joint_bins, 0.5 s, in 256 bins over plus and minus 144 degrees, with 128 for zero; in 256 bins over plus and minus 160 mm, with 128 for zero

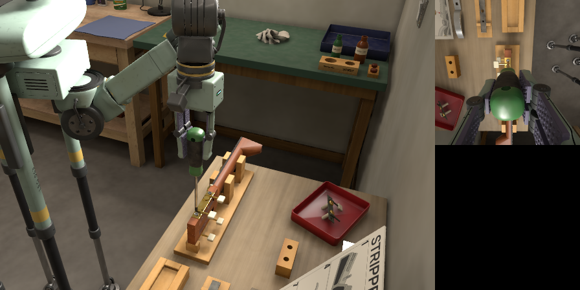R joints -13 124 66 85 55 110 22, 564 -300 276, 0 -3 -100, -95 33 -1, 31. Torso joints 617. Base. Camera 626 -892 689, -3 82 -57, 100 5 3

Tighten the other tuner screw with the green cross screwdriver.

128 127 128 130 129 127 97 47 129 128 128 128
